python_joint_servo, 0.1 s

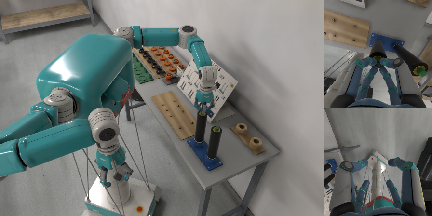R joints 87 106 -68 126 -65 95 46, 307 -402 437, 0 0 -100, -100 8 0, 62, tips 0 -38 123, 38 0 123, 0 38 123, -38 0 123. L joints 81 43 -76 91 -91 84 77, 486 155 261, 0 0 -100, 97 24 0, 11, tips 0 15 123, 14 0 123, 0 -9 120, -14 0 123. Torso joints 583. Base. Camera 592 -782 1120, -24 70 -67, 95 31 -1
right.servo_j([1.526, 1.848, -1.178, 2.203, -1.133, 1.651, 0.810])
right.gripper.move(0.062)
right.move_thumb(0.000, -0.038, 0.123)
right.move_index(0.038, 0.000, 0.123)
right.move_middle(0.000, 0.038, 0.123)
right.move_ring(-0.038, 0.000, 0.123)
left.servo_j([1.409, 0.759, -1.335, 1.587, -1.584, 1.465, 1.349])
left.gripper.move(0.011)
left.move_thumb(0.000, 0.015, 0.123)
left.move_index(0.014, 0.000, 0.123)
left.move_middle(0.000, -0.009, 0.120)
left.move_ring(-0.014, 0.000, 0.123)
torso.move(0.583)
base.move(0.000, 0.000, 0.000)

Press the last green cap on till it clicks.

right.servo_j([1.527, 1.851, -1.177, 2.203, -1.131, 1.652, 0.810])
right.move_index(0.039, 0.000, 0.123)
right.move_middle(0.000, 0.039, 0.123)
left.servo_j([1.414, 0.763, -1.333, 1.592, -1.579, 1.471, 1.351])
left.gripper.move(0.034)
left.move_thumb(0.000, 0.020, 0.122)
left.move_index(0.022, 0.000, 0.123)
left.move_middle(0.000, -0.028, 0.123)
left.move_ring(-0.021, 0.000, 0.123)
